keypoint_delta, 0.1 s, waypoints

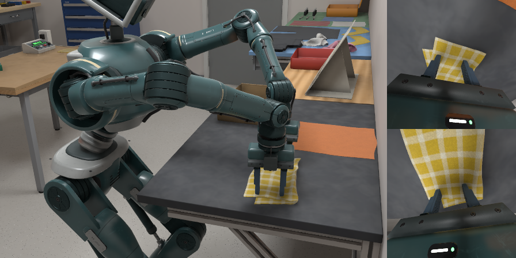R 175 564 970, 0 100 0, 98 1 -19, 50. L 223 564 1135, 0 100 0, 96 0 -29, 50. Base. Camera 1358, -1 37 93, 100 4 0

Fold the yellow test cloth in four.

R505503494499500493501500503 L492503496506500505495500498 B500500500
